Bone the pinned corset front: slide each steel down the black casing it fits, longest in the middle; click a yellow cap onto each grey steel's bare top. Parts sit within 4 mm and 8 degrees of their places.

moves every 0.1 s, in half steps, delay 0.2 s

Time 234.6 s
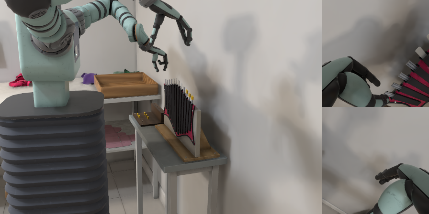C517 R506524481500600500599500515080t513490603i518589604m503590605e434494423 L499571632508600506406509466011t513477605i513444606m506464562e437499677

L462546583
L465556578
L468568570498500499500
L472576558
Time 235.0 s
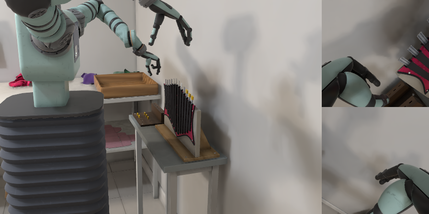C517 R506524481500600500599500515080t513490603i518589604m503590605e434494423 L490583652508600505406509466011t513477605i513444606m506464562e415503684

L476582549
L480590540e519536504
L484594530e533544501
L489596524
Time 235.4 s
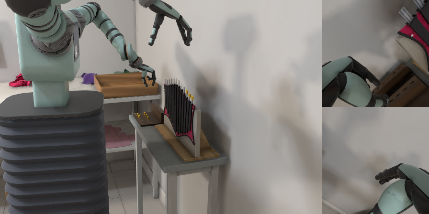C517 R506524481500600500599500515080t513490603i518589604m503590605e434494423 L485599663508600504406509467011t513477605i513444606m506464562e413507685

L491598516
L494592508
L496580502
L498556499e520546492
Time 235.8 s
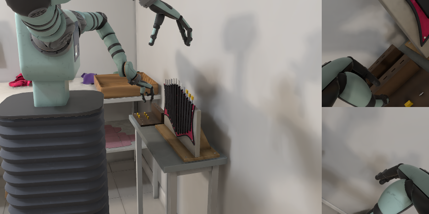C517 R506524481500600500599500515080t513490603i518589604m503590605e434493423 L483621668508600504406508467011t513477605i513444606m506464562e420519685

L499532497e517528493
L498512499
L498502499
hold
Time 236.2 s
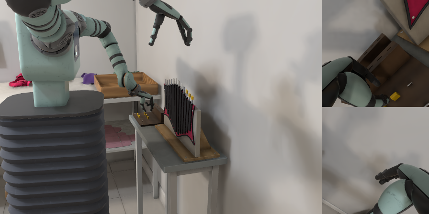C517 R506524481500600500599500515080t513490603i518589604m503590605e434494423 L483633668508600504406509467011t513477605i513444606m506464562e425530683

hold
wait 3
L499494497498500499500
hold
hold
